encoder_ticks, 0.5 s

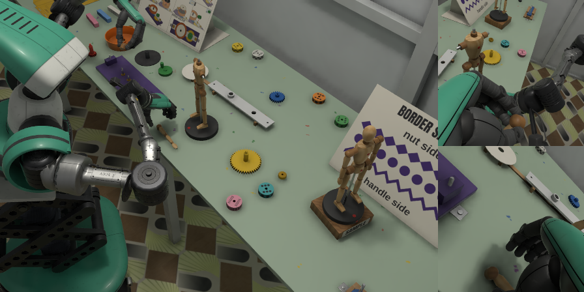R joints 104 32 -81 126 57 -81 64, 454 42 53, 0 0 -100, 86 50 0, 52, tips 15 13 124, 21 80 126, 4 80 125, -13 80 122, -28 83 109. L joints 123 67 -63 112 136 -80 43, 391 115 323, -50 -51 -70, -80 57 16, 9, tips 14 -34 124, 21 -61 126, 4 -55 125, -13 -51 121, -28 -53 109. Torso joints 105. Base. Camera 327 -1080 1126, 20 64 -74, 95 -30 0
3232,2410,1127,3486,2697,1125,2781,52,15,13,124,21,80,126,4,80,125,-13,80,122,-28,83,109,3453,2813,1337,3322,3601,1135,2533,9,14,-34,124,21,-61,126,4,-55,125,-13,-51,121,-28,-53,109,105,0,0,2048

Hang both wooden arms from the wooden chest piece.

3219,2414,1115,3488,2676,1135,2784,39,15,22,124,21,72,126,4,72,125,-13,75,122,-28,75,109,3452,2812,1336,3321,3601,1135,2533,0,16,-52,118,20,-44,120,4,-52,124,-13,-51,121,-28,-53,109,105,0,0,2048
